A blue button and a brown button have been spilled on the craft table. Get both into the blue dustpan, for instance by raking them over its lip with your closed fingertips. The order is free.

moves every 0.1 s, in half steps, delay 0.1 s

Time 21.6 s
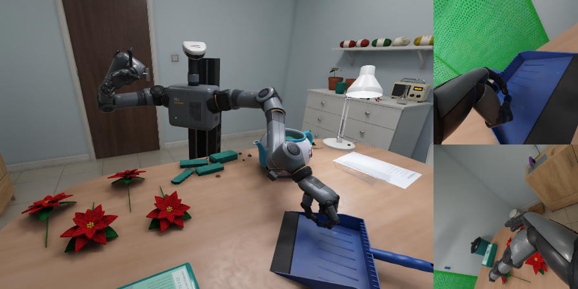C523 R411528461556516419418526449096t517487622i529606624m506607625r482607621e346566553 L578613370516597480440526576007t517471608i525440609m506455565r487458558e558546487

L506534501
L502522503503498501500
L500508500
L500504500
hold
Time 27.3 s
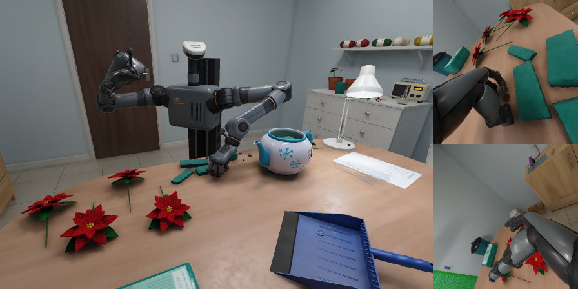C523 R410528461556516419418526449096t517487622i529606624m506607625r482607621e346566553 L504619450500600500566500575016t517476607i526431609m506456575r487460566e583542527

L498506494
L498508494
L498508494
L499508491
L499508491
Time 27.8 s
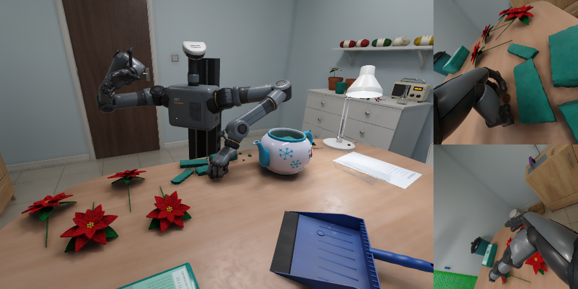C523 R410528461556516419418526449096t517487622i529606624m506607625r482607621e346566553 L504621449500600500566500575016t517476607i526431609m506456575r487460566e582541524

L501500502
hold
hold
Li500500501
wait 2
Lt500499500i500501500
Lt500495500i499505500
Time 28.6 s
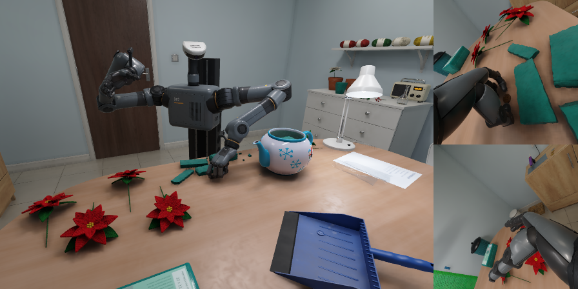C523 R410528461556516419418526449096t517487622i529606624m506607625r482607621e346566553 L504621449500600500566500575015t517476607i526432609m506456575r487460566e582541524

hold
Li499505500
Li499505500
Lt500499500i499505500
Li500502500
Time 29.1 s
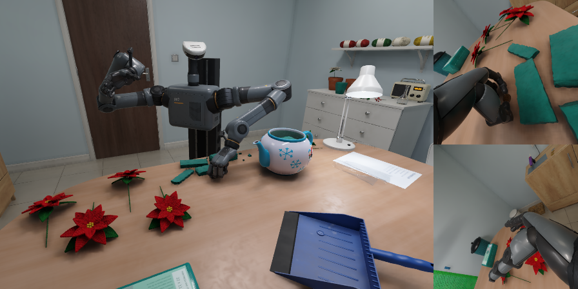C523 R410528461556516419418526449096t517487622i529606624m506607625r482607621e346566553 L504621449500600500566500575007t517471607i525438609m506456575r487460566e582541524

L500502500t501500499i500501499m500500499
Lt501498498i500502498m500500497r500500497
Lt501498499
Lt500497499i499504499m500500497r500500497
Lm500500497r500500497
Lm500500497r500500497
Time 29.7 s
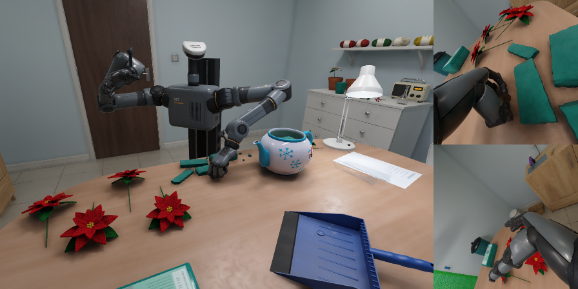C523 R410528461556516419418526449096t517487622i529606624m506607625r482607621e346566553 L504621449500600500566500575007t517471607i525439609m506456571r487460563e582541524

Lm500500497r500500497
L502492499
L502478499m500500497r500499498
L503456493500492500500e500496512
L505440485500480500500e504492514
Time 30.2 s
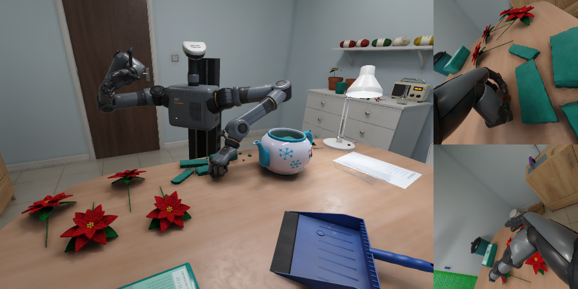C523 R410528461556516419418526449096t517487622i529606624m506607625r482607621e346566553 L504619448500600500566500575007t517471607i525439609m506456568r487459560e582541525

L507430467500470500500
L510422446500466500500t501497499m500500499r500499499
L511430433495466503500
L509442427487468506500
L509454427481470508500
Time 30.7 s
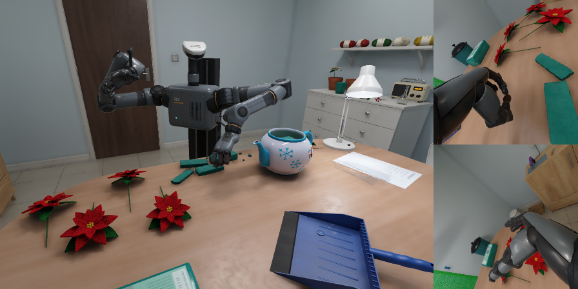C523 R410528461556516419418526449096t517487622i529606624m506607625r482607621e346566553 L506601438499600499545502589007t517471607i525439609m506456565r487458558e581539523

L509460427478472507500
L512470427476474507500
L513476429473474506500
L516480430472474504500
L520482429472474504500
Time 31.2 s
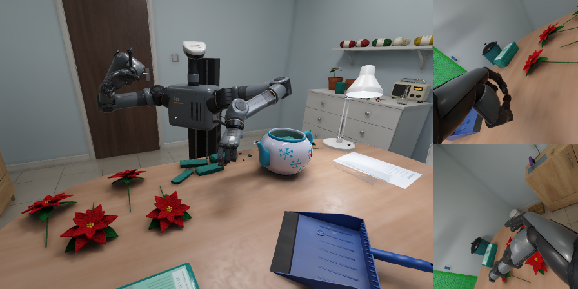C523 R410528461556516419418526449096t517487622i529606624m506607625r482607621e346566553 L509591417495597478520522595007t517471607i525439609m506456565r487458558e578537517

L528486426471474503500
L536490424472476502500
L545494420477476501500
L558496417483474499500
L570500421489474498500
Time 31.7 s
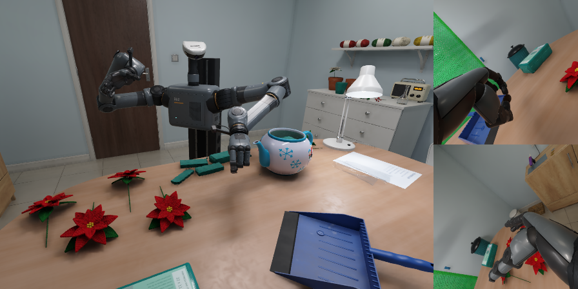C523 R410528461556516419418526449096t517487622i529606624m506607625r482607621e346566553 L518587396501589455497545589007t517471607i525439609m506456565r487458558e574536508

L580506428494476499500e476498468
L588514437497478499500
L592518444498480501500
L596528453500482500500
L596534461500484500500
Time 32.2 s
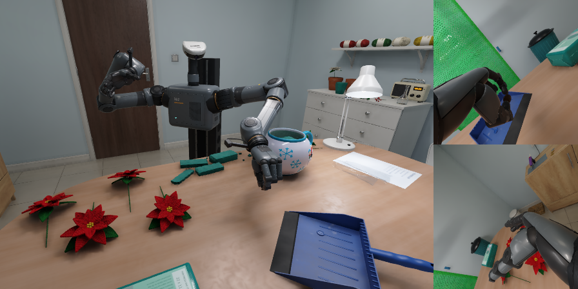C523 R410528461556516419418526449096t517487622i529606624m506607625r482607621e346566553 L540590377512587452479549584007t517471607i525439609m506456565r487458558e568537499

L594544464506486501500
L593554467511488502500e477512472
L581564471519490507500e470520462
L568570472528490510500e459530453
L548572478532492512500e451536448
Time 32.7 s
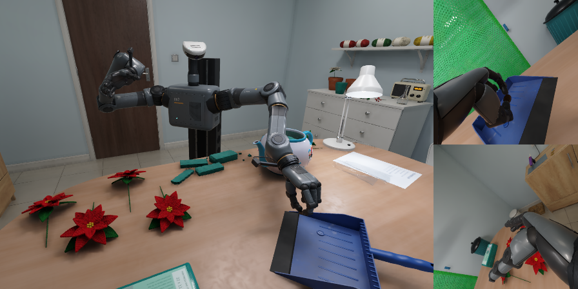C523 R411528461556516419418526449096t517487622i529606624m506607625r482607621e346566553 L564602367515591461467542585007t517471607i525439609m506456565r487458558e563542492

L528568484529494512500e446538451
L512556492521496510500
L502540499511498505500
L501522502
hold
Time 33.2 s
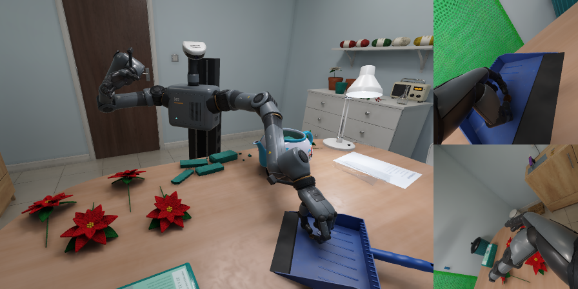C523 R410528461556516419418526449096t517487622i529606624m506607625r482607621e346566553 L571619364507598482460519590007t517471607i525439609m506456565r487458558e552551482

L500504500502500499500
hold
hold
L500502500t500498500
Lt500499500i500502499
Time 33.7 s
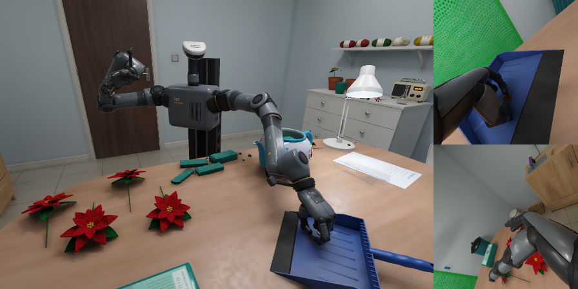C523 R410528461556516419418526449096t517487622i529606624m506607625r482607621e346566553 L571619365508598483460519590007t517471607i525439609m506456565r487458558e551551481

L500500500t500501500i500499500
L500496500
L500484500t500502500i500498500
L500468500t500505500i501494500m500500502r500501502
L499450506493500497500t500510501i501489500m500500506r500501505
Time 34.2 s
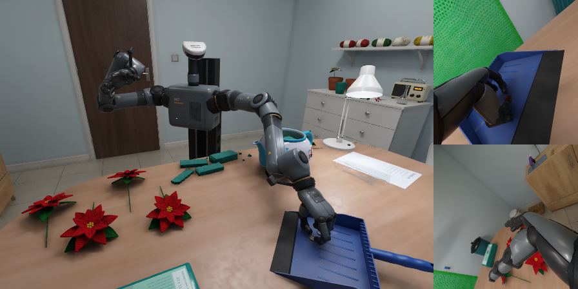C523 R411528461556516419418526449096t517487622i529606624m506607625r482607621e346566553 L571618364508598483460519590008t517472607i525438609m506456565r487458558e552550482

L497438514487500494500t500512503i501485501m500501507r500501505
L495424525481500493500t500517510i502483508m500500506r500501505
L490416535480500492500t500516514i501482515m500500504r500501504
L485416546476500489500t500519512i501486513
L482420553476500489500t500518506i501484507r500500502
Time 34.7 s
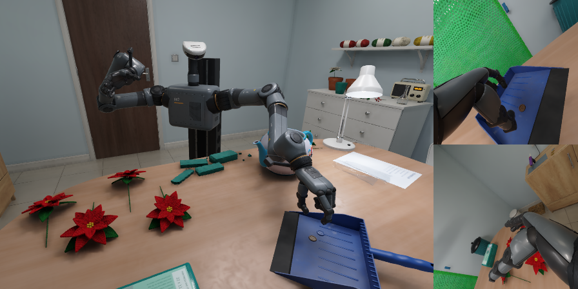C523 R411528461556516419418526449096t517487622i529606624m506607625r482607621e346566553 L570600369513595471461532586039t517491617i527415618m506456573r487460565e563541492

L485432553477500491500t500516500i501486500m500500501
L487444549477500491500i501489499
L489460541480502492500t500505499
L491472530483502492500
L494486516
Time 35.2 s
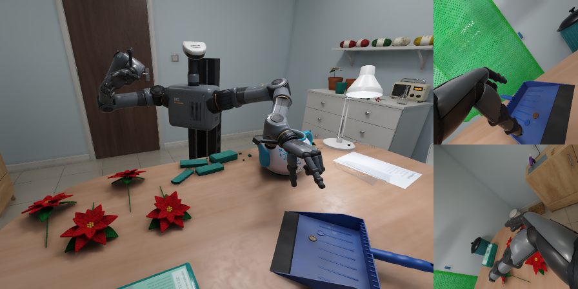C523 R410528461556516419418526449096t517487622i529606624m506607625r482607621e346566553 L566583382522585451465553577070t517512622i529396624m506456575r487460567e575538509

hold
L500502500500500500500
hold
hold
hold
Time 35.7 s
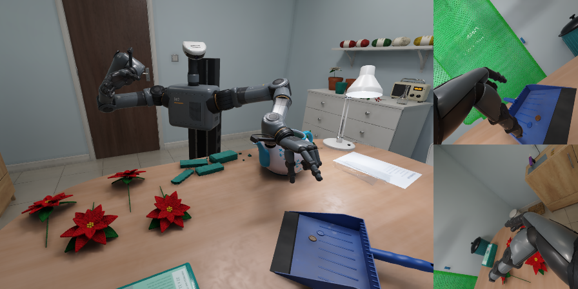C523 R410528461556516419418526449096t517487622i529606624m506607625r482607621e346566553 L566581383523582448467557575071t517513622i529395624m506456575r487460567e576538511

hold
L503500501
L503502501
hold
hold
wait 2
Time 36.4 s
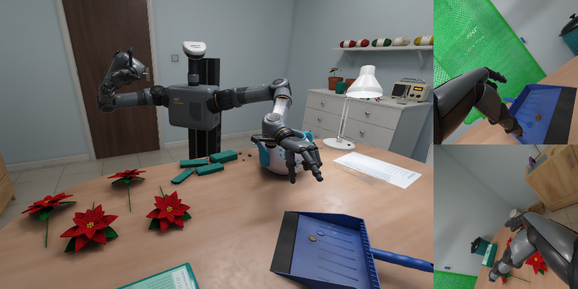C523 R410528461556516419418526449096t517487622i529606624m506607625r482607621e346566553 L566582383523582448467557575071t517513622i529395624m506456575r487460567e576538511

hold
hold
hold
hold
hold
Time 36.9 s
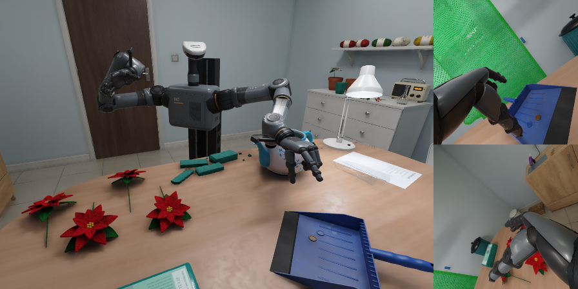C523 R410528461556516419418526449096t517487622i529606624m506607625r482607621e346566553 L566582383523582448467557575071t517513622i529395624m506456575r487460567e576538511

done
